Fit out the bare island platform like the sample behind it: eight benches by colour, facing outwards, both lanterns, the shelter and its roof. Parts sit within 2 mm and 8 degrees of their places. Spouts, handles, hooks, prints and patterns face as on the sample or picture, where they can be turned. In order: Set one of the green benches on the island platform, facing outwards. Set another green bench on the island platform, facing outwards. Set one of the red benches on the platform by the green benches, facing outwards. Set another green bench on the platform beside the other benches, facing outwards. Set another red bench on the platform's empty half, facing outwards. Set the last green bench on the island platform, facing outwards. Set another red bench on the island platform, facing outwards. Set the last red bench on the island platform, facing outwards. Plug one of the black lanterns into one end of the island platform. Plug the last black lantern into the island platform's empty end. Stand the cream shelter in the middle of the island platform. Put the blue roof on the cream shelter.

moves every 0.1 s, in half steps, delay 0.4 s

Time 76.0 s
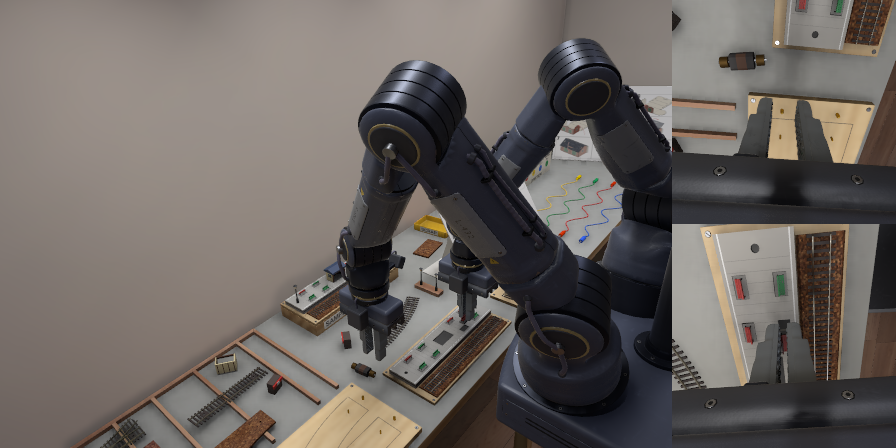C527 R555674459501600500572500430005e586549433 L504662424500600500572500430020e519541379

hold
hold
R503498500
hold
hold
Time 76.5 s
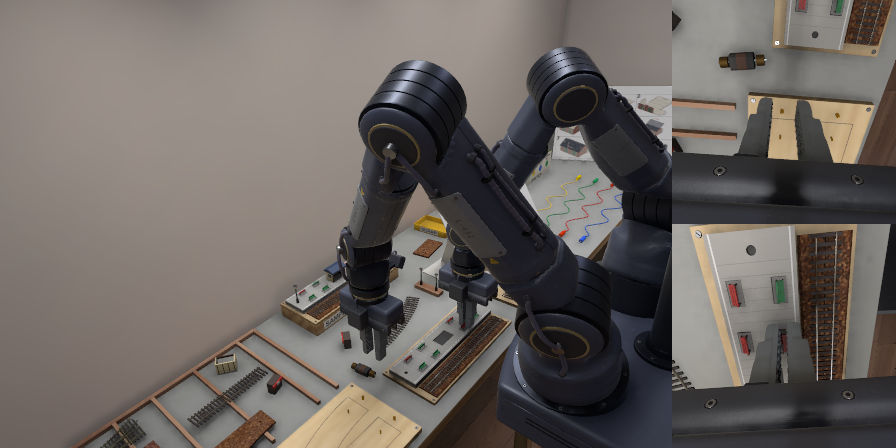C527 R555679459500600500572500430005e583551435 L504662424500600500572500430020e519541379

hold
R501500499500500500510
R501500499500500500508
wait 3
R501500501
hold
R503484500 L506498513
R504466502 L514498530
